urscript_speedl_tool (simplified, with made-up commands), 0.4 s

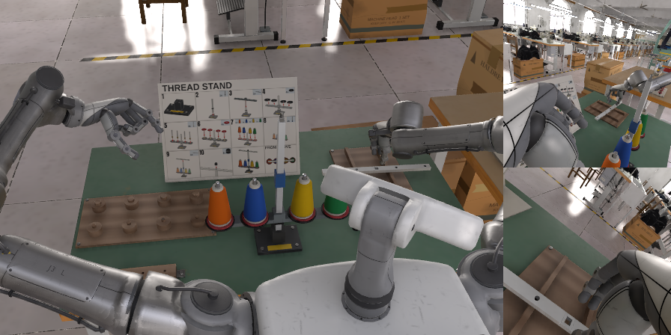R 371 936 1179, 4 100 -1, -9 1 100, 34, tips 14 26 134, 25 76 136, 7 76 136, -11 44 71. L -237 661 893, 67 70 -25, -47 14 -87, 47, tips 12 -8 134, 16 -94 136, 7 -47 80, -11 -43 72. Base. Camera 1028, -1 64 77, 100 1 0

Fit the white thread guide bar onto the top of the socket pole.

right: speedl(in_tool([-0.004, 0.011, 0.066, 0.00, 0.08, 0.04]), a=5)
right: rq_move(172)
right: set_thumb([0.000, 0.000, 0.000])
right: set_index([0.000, 0.000, 0.000])
right: set_middle([0.000, 0.000, 0.000])
right: set_ring([0.000, 0.000, 0.000])
left: speedl(in_tool([0.000, -0.001, 0.000, 0.00, 0.00, 0.00]), a=5)
left: rq_move(141)
left: set_thumb([0.000, 0.000, 0.000])
left: set_index([0.000, 0.000, 0.000])
left: set_middle([0.000, 0.000, 0.000])
left: set_ring([0.000, 0.000, 0.000])
set_base([0.000, 0.000, 0.000])
